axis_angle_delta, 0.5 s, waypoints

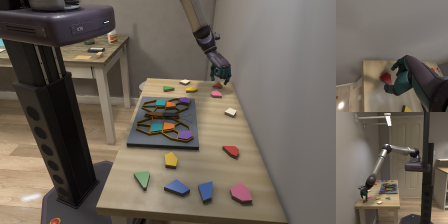R 497 428 38, 0 0 -100, 95 -33 0, 32, tips 15 14 124, 15 78 125, 6 44 74, -10 40 66, -21 39 59. Base. Camera 614 -515 444, -31 78 -54, 93 38 2

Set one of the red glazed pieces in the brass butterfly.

position: -0.1 0.0 -1.9; gripper: 2.1; thumb: 0.0 0.7 0.0; index: 0.0 -0.8 0.0; middle: -0.1 -0.1 0.0; ring: 0.0 0.0 -0.1; little: 0.0 0.0 0.0
